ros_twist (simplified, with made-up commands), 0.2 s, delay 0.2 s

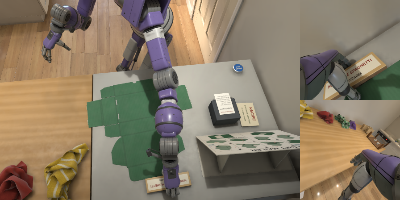R 443 -85 140, 0 0 -100, 100 0 0, 96, tips 15 -12 123, 21 106 124, 4 106 125, -13 107 122. L 419 748 17, 1 1 -100, -51 -86 -2, 82, tips 15 2 124, 21 -95 126, 4 -95 125, -12 -96 122. Base. Camera 543 784 1030, -29 -35 -89, -76 65 -1

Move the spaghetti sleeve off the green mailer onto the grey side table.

right_twist: {linear: {x: 0.000, y: 0.000, z: 0.000}, angular: {x: 0.00, y: 0.00, z: 0.00}}
right_gripper: {position: 0.096}
right_thumb: {thumb_x: 0.000, thumb_y: 0.000, thumb_z: 0.000}
right_index: {index_x: 0.000, index_y: 0.000, index_z: 0.000}
right_middle: {middle_x: 0.000, middle_y: 0.000, middle_z: 0.000}
right_ring: {ring_x: 0.000, ring_y: 0.000, ring_z: 0.000}
left_twist: {linear: {x: 0.000, y: 0.000, z: 0.000}, angular: {x: 0.00, y: 0.00, z: 0.00}}
left_gripper: {position: 0.053}
left_thumb: {thumb_x: 0.000, thumb_y: -0.006, thumb_z: 0.000}
left_index: {index_x: 0.000, index_y: 0.024, index_z: 0.000}
left_middle: {middle_x: 0.000, middle_y: 0.034, middle_z: 0.000}
left_ring: {ring_x: 0.000, ring_y: 0.035, ring_z: 0.000}
cmd_vel: {linear: {x: 0.000, y: 0.000}, angular: {z: 0.00}}
